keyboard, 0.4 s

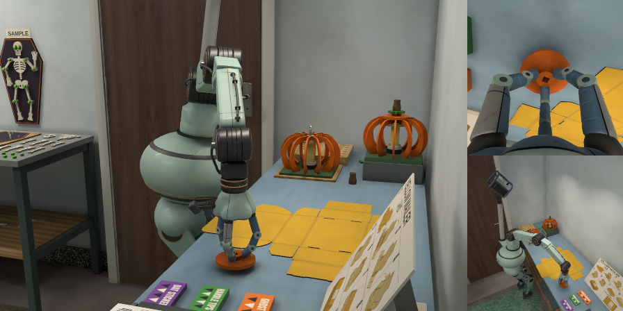R -2 491 1092, 0 100 0, 34 0 94, 26, tips 0 -20 146, 19 11 146, -18 10 146. Base. Camera 1307, 0 24 97, 100 1 0

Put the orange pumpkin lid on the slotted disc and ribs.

> d25 r41 w68 x15 thumb 0 2 -1 index -1 -1 -1 middle 2 -1 -1
